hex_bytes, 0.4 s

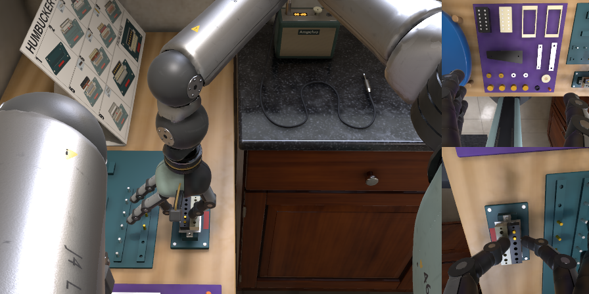R -70 715 473, -5 100 0, -100 -5 1, 13, tips 0 -16 145, 23 93 136, 0 15 147, -23 94 137. L -156 513 194, 0 100 0, 10 0 100, 126, tips 0 76 145, 23 -74 147, 0 -74 147, -23 -74 147. Base. Camera 769, 0 75 66, 100 0 0

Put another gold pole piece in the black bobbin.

7FF8007E7800800800E3A80080080080081C7EC8008008008008147E7800800800800800800000800800800800800800800800800800800800800800800
